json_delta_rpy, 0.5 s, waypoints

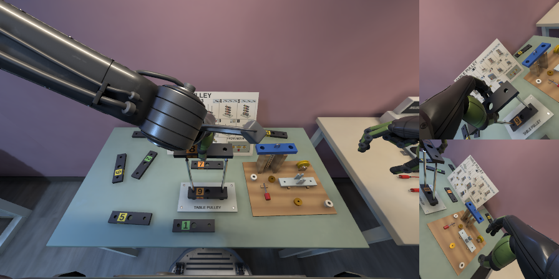R 309 -399 335, 1 1 -100, 91 42 1, 53, tips 15 13 124, 23 80 125, 6 81 125, -10 41 66, -22 39 59. L 350 10 318, 3 0 -100, -99 17 -3, 34, tips 15 -19 124, 23 -70 125, 7 -66 125, -10 -43 56, -22 -42 51. Base. Head 0 49. Camera 99 -2 637, 66 0 -75, 0 -100 0

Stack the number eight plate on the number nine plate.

{"right": {"position": {"x": 0.0, "y": 0.2, "z": -0.5}, "thumb": {"thumb_x": -0.1, "thumb_y": 0.2, "thumb_z": 0.0}, "index": {"index_x": 0.0, "index_y": -0.2, "index_z": 0.0}, "middle": {"middle_x": -0.6, "middle_y": 1.3, "middle_z": 0.0}, "ring": {"ring_x": 0.0, "ring_y": -0.7, "ring_z": -0.6}, "little": {"little_x": 0.2, "little_y": 0.0, "little_z": 0.0}}, "left": {"position": {"x": -2.0, "y": -8.0, "z": -28.0}, "rotation": {"roll": -0.4, "pitch": 0.1, "yaw": -0.1}, "grip": 0.19, "thumb": {"thumb_x": 3.0, "thumb_y": -29.7, "thumb_z": -8.9}, "index": {"index_x": -0.7, "index_y": 14.0, "index_z": -4.1}, "middle": {"middle_x": -0.8, "middle_y": 14.4, "middle_z": -6.1}, "ring": {"ring_x": -0.1, "ring_y": -0.3, "ring_z": -0.2}, "little": {"little_x": 0.5, "little_y": 0.4, "little_z": 0.8}}, "base": {"forward": 0.9, "left": 0.0, "turn_left": 0.0}, "head": {"pan": 0.2, "tilt": -0.3}}
